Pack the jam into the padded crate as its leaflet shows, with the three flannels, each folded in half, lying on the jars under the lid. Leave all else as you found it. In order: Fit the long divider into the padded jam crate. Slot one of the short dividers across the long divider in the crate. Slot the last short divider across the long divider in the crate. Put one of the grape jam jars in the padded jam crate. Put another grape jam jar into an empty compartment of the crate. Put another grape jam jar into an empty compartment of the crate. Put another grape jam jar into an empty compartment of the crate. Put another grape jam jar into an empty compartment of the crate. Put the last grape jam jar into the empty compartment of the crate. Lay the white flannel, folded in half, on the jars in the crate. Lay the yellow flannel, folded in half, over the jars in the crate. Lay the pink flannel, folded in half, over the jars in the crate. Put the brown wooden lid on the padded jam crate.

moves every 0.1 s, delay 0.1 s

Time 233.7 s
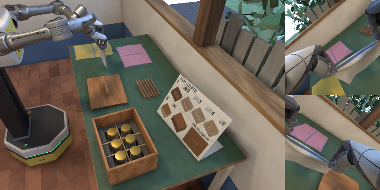C544 R436705588499600503597500526000t517544634i518558635m507548568r489546560e402625498 L424705634500600497403500475000t518456633i518441634m507452568r489453560e334670689

Rt504534482 Lt504469484
Rt504534482 Lt504469484
Rt504534482 Lt504469484
Rt504534482 Lt504469484
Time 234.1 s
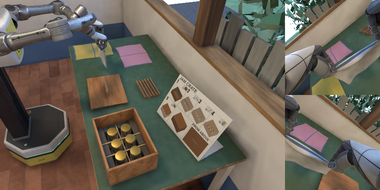C544 R436705588499600503597500526000t517544634i518558635m507548568r489546560e402625498 L424705634500600497403500475000t518456633i518441634m507452568r489453560e334670689

R497499499t504534482 L497499499t504469484
R491500497t504534482 L491500498t504469484
R485501496t504534482 L484501496t504469484
R480502495t504534482 L479502495t504469484
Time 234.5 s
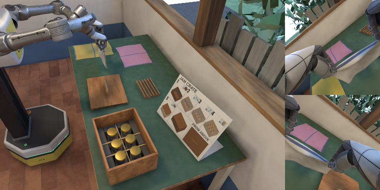C544 R435705588499600503597500526000t517544634i518558635m507548568r489546560e401625497 L423705634500600497403500474000t518456633i518441634m507452568r489453560e333670689

R478502494t504534482 L477502495t504469484e492501506
R477503493t504534482e498496500 L477503494t504469484e492501505
R477503494t504534482 L477503493t504469484e492503505
R477502494t504534482 L477503494t504469484e492503505
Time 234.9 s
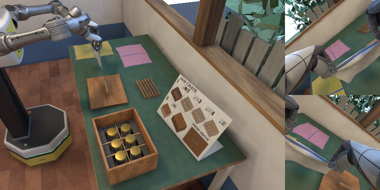C544 R426707586499600503597500526000t517544634i518558635m507548568r489546560e401623496 L414707632501600497403500474000t518456633i518441634m507452568r489453560e329671692

R477503494t504534482 L477503495t504469484
R477504494t504534482 L477504494t504469484
R480507495t504534482 L481506495t504469484
R489513497t504534482 L490512497t504469484
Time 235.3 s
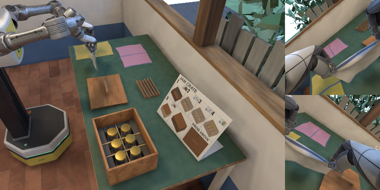C544 R417708584500600503597500526000t517544634i518558635m507548568r489546560e400622496 L404708630501600497403500474000t518456633i518441634m507452568r489453560e325672695

R500518500t504534482 L499518499t504469484
R508520502t504534482 L507520502t504469484
R512518503t504534482 L512519503t504469484
R513516503t504534482 L514517503t504469484
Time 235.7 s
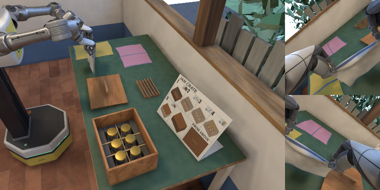C544 R416715584499600503597500526000t517544634i518558635m507548568r489546560e402626498 L403715629500600497403500475000t518456633i518441634m507452568r489453560e324677695

R515515504t504534482 L515515503t504469484
R516515504t504534482 L515514504t504469484
R516514504t504534482 L516514504t504469484
R516514504t504534482 L516514504t504469484
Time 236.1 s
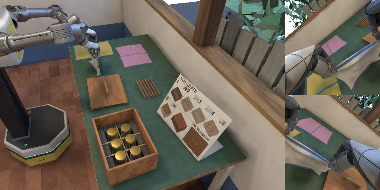C544 R422722585499600503597500526000t517544634i518558635m507548568r489546560e403631500 L410722631500600497403499474000t518456633i518441634m507452568r489453560e325681693

R516514503t504534482 L516514505t504469484e506505494
R516514504t504534482 L516514504t504469484e506505494
R516514504t504534482 L516514504t504469484e506506493
R516514504t504534482 L515514504t504469484
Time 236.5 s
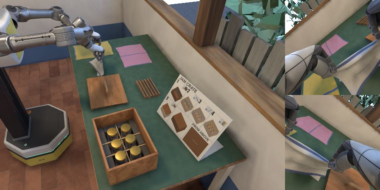C544 R429729587499600502597501526000t517544634i518558635m507548568r489546560e404637502 L417729633500600497403499475000t518456633i518441634m507452568r489453560e328683690

R516514504t504534482 L516514504t504469484
R516514504t504534482 L516514504t504469484
R517513504t504534482 L516514504t504469484
R516514504t504534482 L516514504t504469484
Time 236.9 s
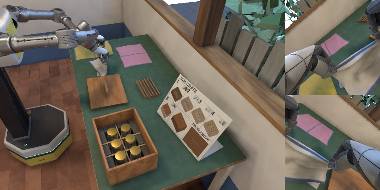C544 R437735589499600502597501526000t517544634i518558635m507548568r489546560e405642505 L425735635500600497403499475000t518456633i518441634m507452568r489453560e330686687

R516514504t504534482 L516514505t504469484
R516514504t504534482 L516514504t504469484
R516514503t504534482 L516513504t504469484
R516514504t504534482 L516513504t504469484
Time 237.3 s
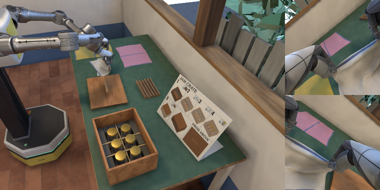C544 R444741591499600503597501526000t517544634i518558635m507548568r489546560e406648508 L432742637500600497403499475000t518456633i518441634m507452568r489453560e333689683

R516514504t504534482 L516513504t504469484
R515514504t504534482 L516514504t504469484
R516513504t504534482 L516514505t504469484
R516514504t504534482 L515514504t504469484e511503487
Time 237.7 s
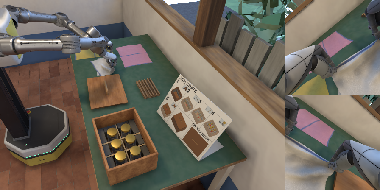C544 R451748593499600503597501526000t517544634i518558635m507548568r489546560e406654511 L439748639500600497403499475000t518456633i518441634m507452568r489453560e336691679

R515513504t504534482 L515513504t504469484
R513511503t504534482 L513511503t504469484
R510509502t504534482 L510508502t504469484
R507506502t504534482 L507505501t504469484
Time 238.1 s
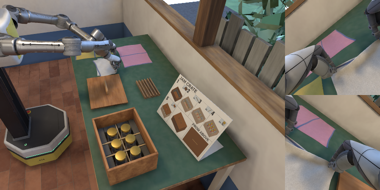C544 R458754595499600503597501526000t517544634i518558635m507548568r489546560e405660515 L446754641500600497403499475000t518456633i518441634m507452568r489453560e340692674

R504503501t504534482 L504503501t504469484
R501501500t504534482 Lt504469484
Rt504534482 Lt504469484
R499499499500500499500t504534482 Lt504469484
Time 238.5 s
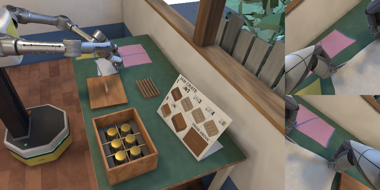C544 R461756595499600503597500526000t517544634i518558635m507548568r489546560e405663517 L448756641500600497403499475000t518456633i518441634m507452568r489453560e342693672

Rt504534482 L499499500t504469484
Rt504534482 Lt504469484
Rt504534482 Lt504469484
Rt504534483i507466481 Lt504469484
Rt502523489i504477488m500500502r500499502 Lt502480491i504521490m500500502r500501502
Rt499501497i501499497m500500505r500499506 Lt499501498i500501498m499501508r500503507
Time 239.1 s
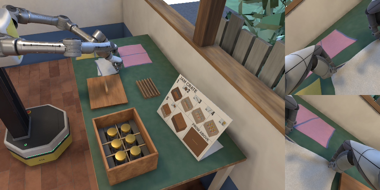C544 R461756595500600503597500526000t517544634i518558635m507548568r489546560e405662517 L448756641500600497403500475000t518456633i518441634m507452568r489453560e341693672

Rt497485500i498515500m500497509r500497510 Lt497516501i499486501m499500508r500501507
Rt497482501i497517501m500499509r500498509 Lt497519501i499483501m500501505r500503508
R498499500t497482501i498517501 Lt497517502i498484502m500500502r500501505
Rt499493500i499506500m500500502 Lt499507501i499494501m500500502
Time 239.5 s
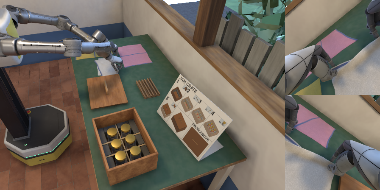C544 R461756595500600503597500526008t516533634i517569635m507546577r489543569e405662517 L448756641500600497403500475010t516467633i517430635m507452575r489455568e341693672

Rt500499500m500500502 Lt500501500i499500500
Ri500499500 Lt500499500i500502500m500500502
Lm500500502
Lm500500502
Lm500500502
Lm500500502
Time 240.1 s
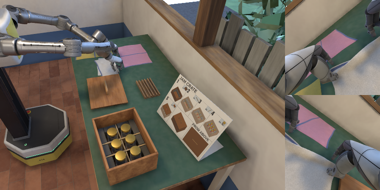C544 R461756595500600503597500526018t515526634i516575635m507547580r489543571e405662517 L448756641500600497403500475019t515474634i516425635m507453579r489456571e341693672

R499498499 L499498499
R498493499 L497492499
R495487498 L495486498500499500500
R491482495 L489480496
R486480492 L481479494500498499500
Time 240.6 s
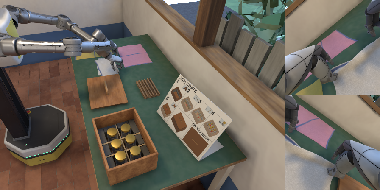C544 R460754595500600503597500526018t515527634i516575635m507547580r489543571e405660516 L448754641500600497403500474019t515474634i516425635m507453580r489456571e341692673

R480485490500499501500 L473486491500497500500
R475492487 L468494490500497500500e487502513
R474497485 L467499489500497501500
R474499485 L466500489500497501500
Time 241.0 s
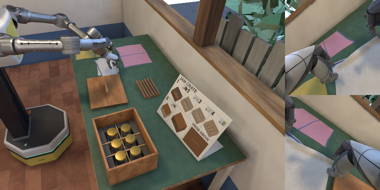C544 R453748591499600503596500527018t515527634i516575635m507547580r489543571e406654510 L438748638502600497404501470018t515474634i516425635m507453580r489456571e336692679

R473500484 L465501488500497501500
R473500484 L466500488500497501500
R474500485 L467500489500497501500
R476499486 L469500489500498501500e489504506
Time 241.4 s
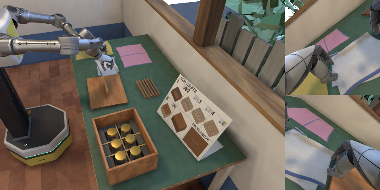C544 R442748585500600503596500527018t515527634i516575635m507547580r489543571e406651503 L424748633502600497406501466018t515474634i516425635m507453580r489456571e329695683

R478499488500499500500 L471501490500498501500e491503505
R480499489 L474500492500498501500
R483500491 L478501493500498501500
R486500492e500498499 L482500494
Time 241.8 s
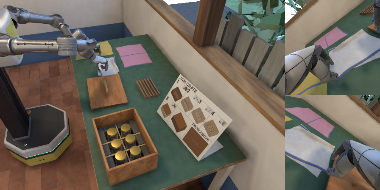C544 R432748580500600504596499527018t515527634i516575635m507547580r489543571e406649498 L412748630502600497407501463018t515474634i516425635m507453580r489456571e324697686

R488500494 L486500495500499500500
R492499495 L489499496
R495500497
L498499499
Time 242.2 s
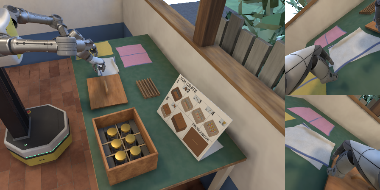C544 R428748578500600504596499527018t515527634i516575635m507547580r489543571e406648496 L406748628502600497408501461018t515474634i516425635m507453580r489456571e321699687

hold
hold
R499505500 L499505500
R499512501 L499512500
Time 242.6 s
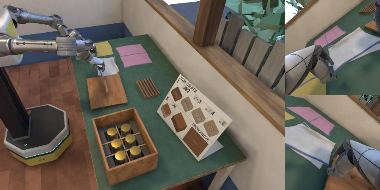C544 R428748577499600503596500527018t515527634i516575635m507547580r489543571e406648496 L405748628502600497408501461018t515474634i516425635m507453580r489456571e321699687

R499516501 L499517500
R500516501 L499517500
R499514500500500500500 L499514501
R499511500 L499510500
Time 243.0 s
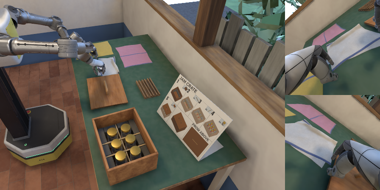C544 R428754578499600503596500528018t515527634i516575635m507547580r489543571e406652498 L405755628502600497408500461018t515474634i516425635m507453580r489456571e320702686

R499505500 L499505500
L499501500500499500500
hold
L499499499500500500500
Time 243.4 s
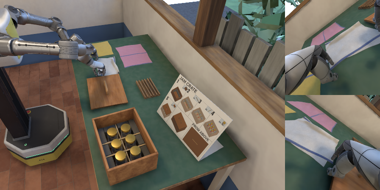C544 R428757578499600503596500528018t515527634i516575635m507547580r489543571e406655499 L405758628502600497408500461018t515474634i516425635m507453580r489456571e319704685

hold
R499500500 L499500500
L499501500
R499501500
L499501499
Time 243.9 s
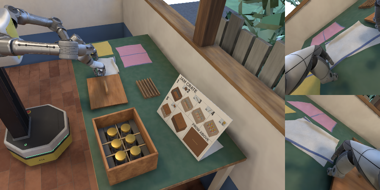C544 R428758578499600503596500528018t515527634i516575635m507547580r489543571e406655499 L405758628501600497408500461018t515474634i516425635m507453580r489456571e319704685

R499501499
R499501499 L499501499
R499501499
R499501500
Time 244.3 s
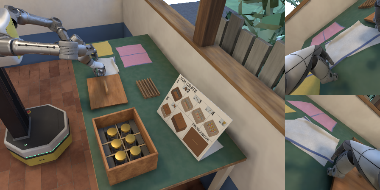C544 R427758578499600503596500528018t515527634i516575635m507547580r489543571e406656499 L405758628502600497408501461019t515474634i516425635m507453580r489456571e319704685

Ri500499500
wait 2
R496501498 L496501499
R491501497 L491501497
R487501496 L487501496i500502500
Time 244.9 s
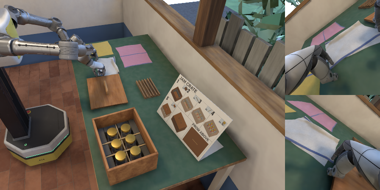C544 R427759578500600503596500527019t515527634i516577635m507547580r489543571e406656499 L404758628502600497408501461019t515474634i516424636m507453580r489456571e319705685

R485501495i500496500 L485501496
R484501495i500494500 L484501496i500505499
R484501495 L484501496i501506499
R484501495i501492499 L485501495
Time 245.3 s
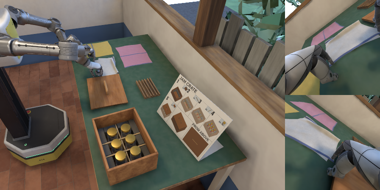C544 R422758577500600504596499527020t515527634i515579636m507547580r489543571e406656498 L399758627502600497408501461020t515474634i516423636m507453580r489456571e316706686

R484502495i501492499 L485501495i501506499
R484502496i501492499 L485501495
R484501496i501492499 L485501495
R483501495 L485501495
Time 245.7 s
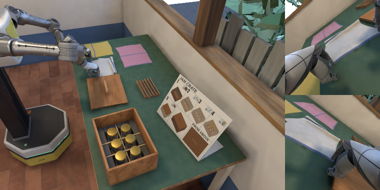C544 R416758575500600504596499527019t515527634i516577636m507547580r489543571e406657497 L393758625502600497408501461019t515474634i517425635m507453580r489456571e313708686

R484501495 L485501496
R485501496 L485501496
R486501496i501495498 L487501496
R489501497 L490501497i500504500
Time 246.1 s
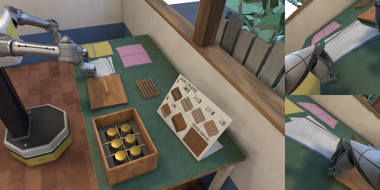C544 R410758574500600503596499527017t515527634i516573636m507547580r489543571e406657497 L388758624502600497408501461018t515474634i517426635m507453580r489456571e310709687

hold
Ri499500500 L497502499
Ri499504501 Li499504499
Ri499505501
R500497499t499497501i499505501 L499498500
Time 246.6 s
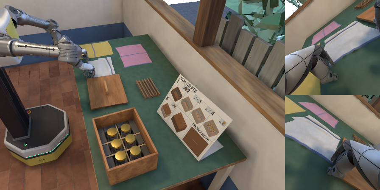C544 R408759573499600503596500528014t515529634i517570634m507547580r489543571e406658497 L386758623502600497408501461018t515474634i516425636m507453580r489456571e309710687

R501493500i499506501 L500492501i500504499
R504490502t500499500 L506489502i500501500
R508489505i500501500 L514491504i500498500
R512492507500499500500i500499500 L519495506500501501500i500497500
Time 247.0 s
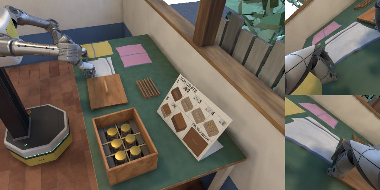C544 R409757573499600503596500528019t514526634i516576635m507547580r489543571e406656496 L387756624502600497408500461017t515474634i516429635m507453580r489456571e310709687

R514496509 L521497508i500498500e511489501
R512500508 L518500508500501500500
R508504506 L514503506500501500500
R503507503 L508507503
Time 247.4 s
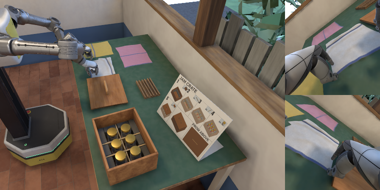C544 R415755577499600503596500528018t515526634i516575635m507547580r489543571e406654498 L396755626500600497407499462018t515474634i516426635m507453580r489456571e314705687

R500507500 L503507501
R500505499 L500506499
hold
hold
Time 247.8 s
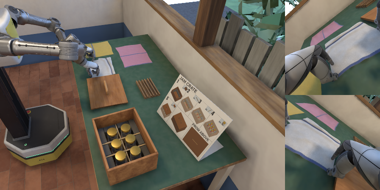C544 R416758578499600503596500528018t515526634i516575635m507547580r489543571e406656499 L398758627500600497407499463018t515474634i516426635m507453580r489456571e315706686

hold
L499500500
R499500500 L499501500i500499501
R499501500 L499502499
hold
Li500498500
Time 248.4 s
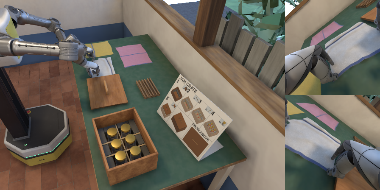C544 R416758578499600503596500528018t515526634i516575635m507547580r489543571e406657499 L398758627501600497407500463018t515474634i516426635m507453580r489456571e315706686

R499501499i500499500
hold
Li500498501
L499503500
Lt500499500
Li500497500
Rt500500501i500498500 L499503499
hold
Li500497501
hold
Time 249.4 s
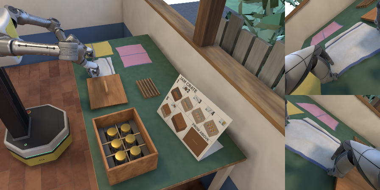C544 R416758578499600503596500528018t515527635i516575636m507547580r489543571e406657499 L398758627501600497407500463018t515473634i516426635m507453580r489456571e315707686

Rt501504500i500495500 L499502499t501497500i500501500
Rt501506500i500494500 Lt501495500i500504500
Rt501507500i500494500
Rt501507499i501492499 Lt501495500i500504500
R499501499t501508499i501491499 L499502500t501495500i500505500
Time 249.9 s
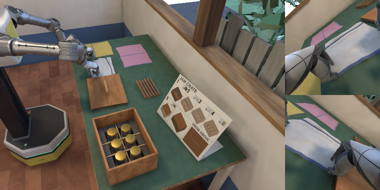C544 R416758578499600503596500528013t515530635i516572636m507547580r489543571e406657499 L398758627501600497407500463014t515470634i516427636m507453580r489456571e315706686

Rt501508499i501492499 Li501506500
R500500500t500503499i500495500 Lt501495500
Ri500495500 L498502499t501496500i500502499
Ri500495500 L498502499t501496500i500502499
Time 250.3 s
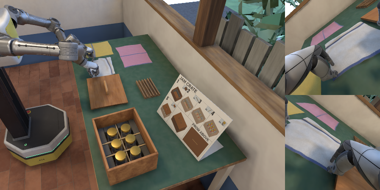C544 R416758578499600503596500528005t516534635i517563636m507547580r489543571e406657499 L398758627501600497407500463008t516465634i516428636m507453580r489456571e315706686

Ri501495500 Lt501496500
R499501499i501494500 L498501499t501496500i500501500
Ri501493499 Lt501496500
Ri501492498 Lt501496500
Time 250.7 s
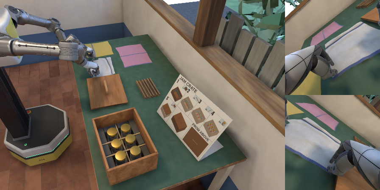C544 R416758578499600503596500528003t516534634i517560637m507547580r489543571e406657499 L398758627501600497407500463004t517460634i516427636m507453580r489456571e315706686

Rt500501500i501495499 Lt500496500
R499500500t501514496i503484494m500500498r500500498 Lt500496500
Rt503527490i505473487m500500496r500500497 Lt500496500
Rt504536484i507466479r500500497 Lt501496500
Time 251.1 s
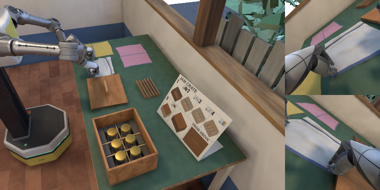C544 R416758578499600503596500528000t516538633i519549634m507547579r489543570e406657499 L398758627501600497407500463000t517456635i516427636m507453580r489456571e315706686

R499500499t504535485i506470481m500500496r500500497 Lt501495500
R499499500t504535484m500500497r500500497 L499499500500500500500i501504499
Rt504536483i506470480m500500497r500500497 Lt501494498i501508499m500500498r500500499
Rt505536483i507470480m500500497r500501497 Li501507499m500500496r500500497
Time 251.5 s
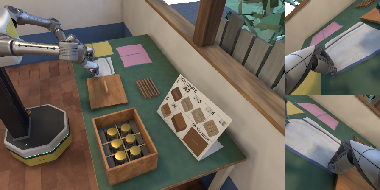C544 R416758578499600503596500528000t517539634i519548633m507547574r489543566e406657499 L398758627501600497407500463000t518453635i517430635m507453580r489456571e315706686

Rt505536483m500500497r500501497
Rt505536483m500500497r500501497 Lt500499499m500500497r500500497
Rt505536483i507469480m500500497r500501497 Lt500497499i500503499m500500497r500499497
Rt504536483m500501497 Lt501484493i502516494e503504500
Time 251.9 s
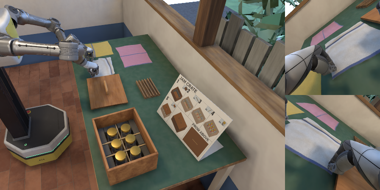C544 R416758578499600503596500528000t517539634i519548633m507547571r489545563e406657499 L398758627501600497407500463000t519449633i517435635m507452576r489456568e314706686

R500498499t504536483r500501498 L501496499t500501502i500501501m500501505r500501504
R501494499t504535483m500501498r500502499 L503490500t499506501i500501501
R502492501t504535483m500501499 L509487501t499503501i500502501
R501491503t504535483r500501500 L515492503500501500500t500499500i500505500
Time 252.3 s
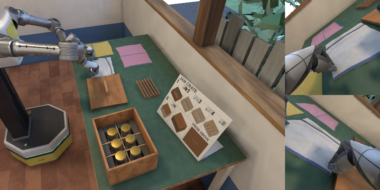C544 R416757578499600503596500528000t517540634i519549634m507548568r489546560e406657498 L399756628501600497407500463000t518451634i517436636m507454580r489457570e316707687

R502493505t504535483 L520497503500502500500t500498500i500505500
R504497508500501500500i506472482 L521499504t500501500i501506500
R503501507t506526488i505479488m500501498r500501498 L518500503500501499500t500499499i501508499
R501504504t504518493i503488494m500501497 L514503503500501499500t500498498i501506498m500500498r500499499
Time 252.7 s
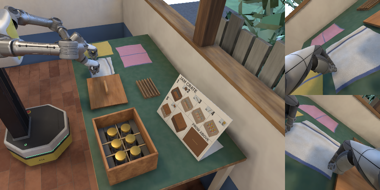C544 R418755580499600503596500528000t517540634i519549634m507549567r489547560e406655500 L408755629500600497406499465000t518453635i517440637m507453580r489457571e320705685

R499505501t502508497i502496498r500501498 L508504502500501499500t500498499i500503499
R499504500t500500499i501503500 L503505500t500498499i500502499e503499499
Rt500499499i501503500m500499503r500499502 L500504499e502499499
Rm500498505r500498504 Li500499500
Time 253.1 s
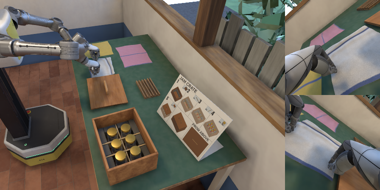C544 R418757581499600503596500527000t517540633i520553634m507550565r489548558e406657501 L411757630501600497406500466000t517456635i518444636m507453579r489456570e321704684

Rm500498506r500498505 Lt501497499m500500501r500500501
Rt499494501i499506502m500499513r500497511 Lt501498499
Rt500497502i499503502
Ri499501501 Li500498500
